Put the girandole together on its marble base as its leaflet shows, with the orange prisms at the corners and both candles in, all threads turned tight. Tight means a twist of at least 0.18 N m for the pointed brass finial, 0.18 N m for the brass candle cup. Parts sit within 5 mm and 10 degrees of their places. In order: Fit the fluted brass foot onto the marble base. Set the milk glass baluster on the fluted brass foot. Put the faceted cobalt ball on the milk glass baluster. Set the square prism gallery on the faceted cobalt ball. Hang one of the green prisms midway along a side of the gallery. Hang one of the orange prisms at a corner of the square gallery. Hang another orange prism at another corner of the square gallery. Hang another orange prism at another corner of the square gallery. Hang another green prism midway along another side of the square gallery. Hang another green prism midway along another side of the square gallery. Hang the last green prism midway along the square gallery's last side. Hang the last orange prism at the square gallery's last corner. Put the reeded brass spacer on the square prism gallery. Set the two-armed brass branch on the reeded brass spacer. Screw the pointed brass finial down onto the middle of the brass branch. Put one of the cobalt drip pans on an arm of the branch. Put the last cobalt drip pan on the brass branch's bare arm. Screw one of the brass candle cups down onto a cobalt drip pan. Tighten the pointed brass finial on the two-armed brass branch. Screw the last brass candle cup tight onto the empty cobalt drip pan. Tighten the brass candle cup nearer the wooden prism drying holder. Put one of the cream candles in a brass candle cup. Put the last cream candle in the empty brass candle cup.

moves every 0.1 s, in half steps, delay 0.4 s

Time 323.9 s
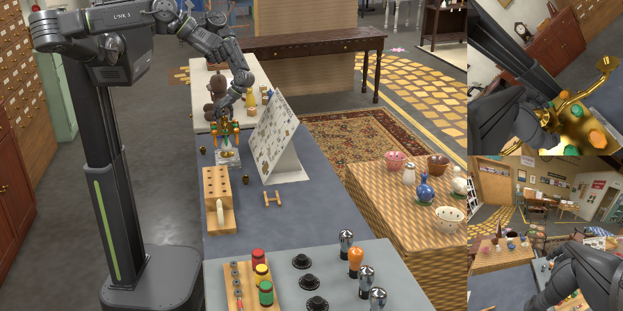C528 R485588554528587539581500442053t512495604i512584605m505537562r492534555l482533550e378558539 L476692700500600500599500512042t512488604i520434605m506433605r492466554l482467549e471600746

L498500501500444500500t501487498i500507499m500507499r500500498l500500498
L498500501500442500500t500501500i500500501m500501500r501500500l500499500
L498500501498442499500i500498501
L498500501498446499500t500507501
L498500501498454499500t500504501i500499500
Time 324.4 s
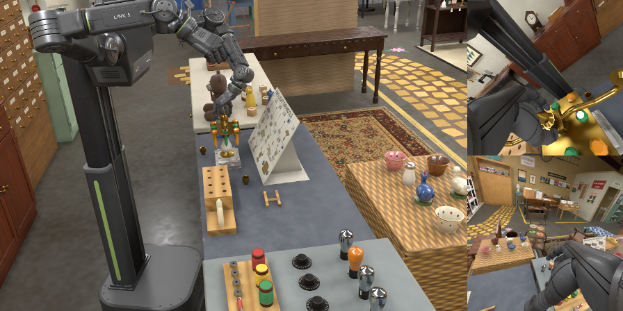C528 R485588554528587539581500442053t512495604i512584605m505537562r492534555l482533550e378558539 L476689700500600500595500531033t513483604i520437605m505437605r491466555l482468550e468599752

L498500501500464500500t500501500m500499500
L498498501500478500500
hold
hold
hold
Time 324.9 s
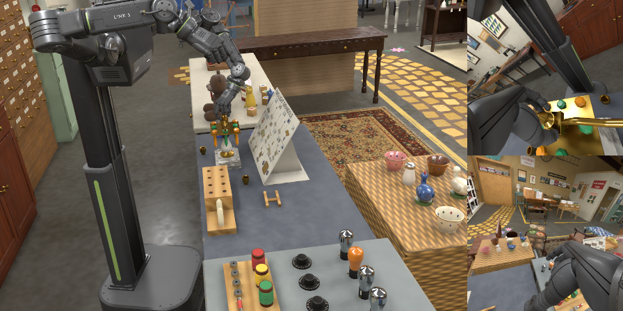C528 R485588554528587539581500442053t512495604i512584605m505537562r492534555l482533550e378558539 L476689699500600500577500564034t512485605i520437606m505438605r492466555l482467550e463600759

hold
L498500499t500496500i500506499m500504500
hold
Lt500496500i500505500m500504500
Lt500496500i500504500m500504500
L500500500500506500500i500504500m500504500
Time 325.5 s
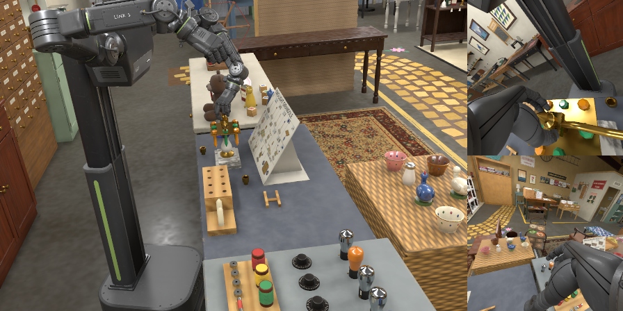C528 R485588554528587539581500442053t512495604i512584605m505537562r492534555l482533550e378558539 L476689699500600500570500571034t513484604i520438606m505437605r492466555l482467550e461600761

L498498501500510500500t500501500i500505500m500504500
L498498501500510500500t500502500i500499500m500504500
Li500499500m500504500
L499500502t500498500i500502500m501500500
Lt501487497i499508498m500504498r499500499l500500499
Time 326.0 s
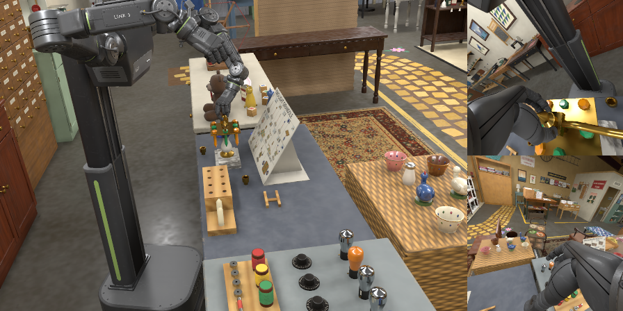C528 R485588554528587539581500442053t512495604i512584605m505537562r492534555l482533550e378558539 L476689699500600500571500571023t513480604i520445605m505444605r492466555l482467550e461600761

Lt501481495i499511497m500507496r499500497l500500498
Lt501485496m499507497l501500498
L498500501500504500500t502481494i498511496m499509496l501500498
L498498501500516500500t502480494i498512496r500500498l501499498
L498498501500528500500t503479493i498513496m500510496r500500498
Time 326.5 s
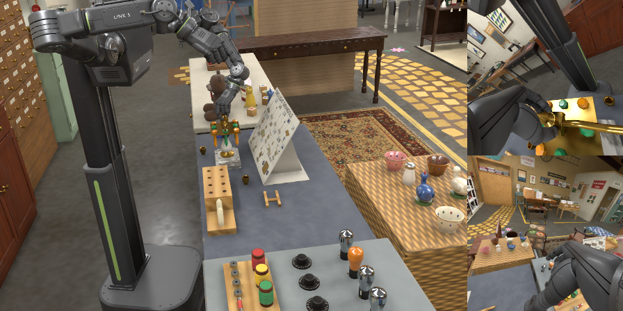C528 R485588553528587539581500442053t512495604i512584605m505537562r492534555l482533550e378558539 L476689699500600500574500568021t513479604i520445606m506446605r492466555l482467550e462600760

L498498499500526500500t503478493r500500498l500500498
Lt502477492i497514495m500510496r500500498l500500498
Lt501474490i497515494m500511495r500499498
Lt501472489i497517494m499512495r500499498l500500498
Lt501471488
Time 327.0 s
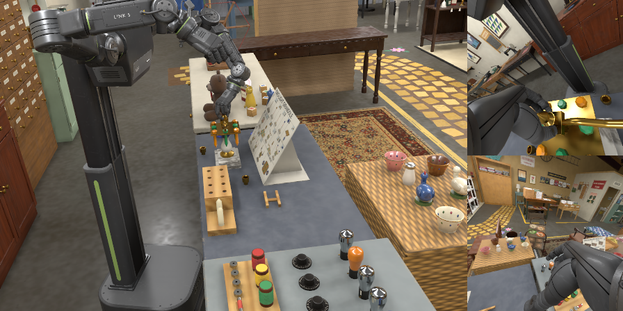C528 R485588554528587539581500442053t512495604i512584605m505537562r492534555l482533550e378558539 L476689699500600500580500561018t514478604i521447605m505447604r491466551l482466546e463600759

Lr500499499l500499499
L499500502500504500500t501471488r500499499l500499499
L498500501500516500500
L498500501500528500500
L498500501500528500500
Lt499472488i497518493r500499499
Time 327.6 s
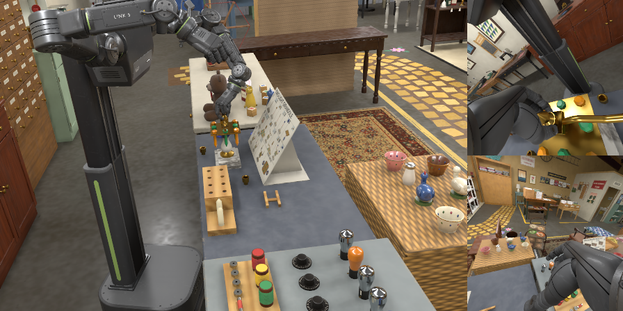C528 R485588554528587539581500442053t512495604i512584605m505537562r492534555l482533550e378558539 L476689699500600500582500557018t514478604i521447606m504448605r492466548l482466544e464600758

hold
hold
hold
L497500503501516498500t496472488m501511495
L497500503500530500500
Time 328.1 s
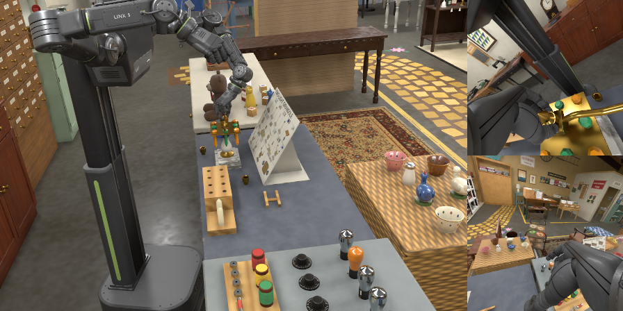C528 R485588553528587539581500442053t512495604i512584605m505537562r492534555l482533550e378558539 L476689699500600500589500546017t516477604i521446606m503449605r492465547l481465543e465601755

L498498501500528500500e515496477
L498498501500518500500
hold
hold
Lt494472488m501512494
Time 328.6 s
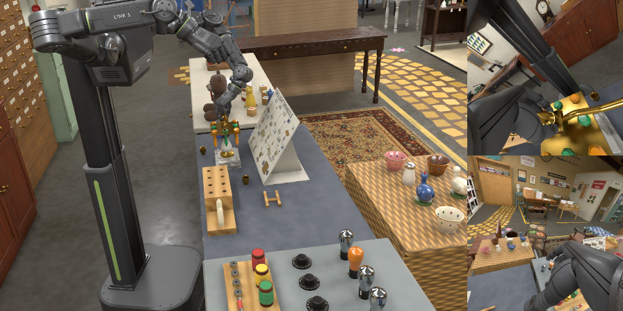C528 R485588554528587539581500442053t512495604i512584605m505537562r492534555l482533550e378558539 L476689699500600500591500541017t516477604i523447606m503449605r492464547l481465543e466601754

hold
L498500501500504500500
L498500501500518500500
L498500501500530500500t493472488
L498500501500530500500
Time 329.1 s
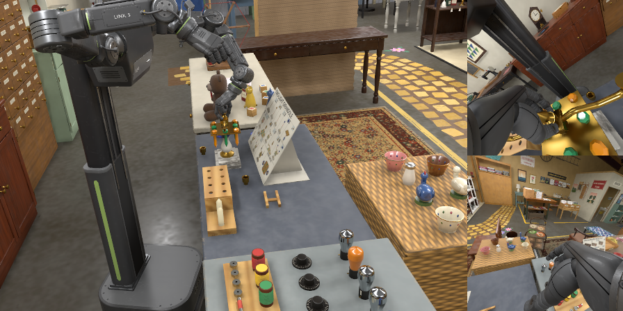C528 R485588554528587539581500442053t512495604i512584605m505537562r492534555l482533550e378558539 L476689699500600500595500532016t517477604i523447606m504449605r492464547l481465543e467600752

hold
Lt492472488i494518492m501511494
hold
hold
hold
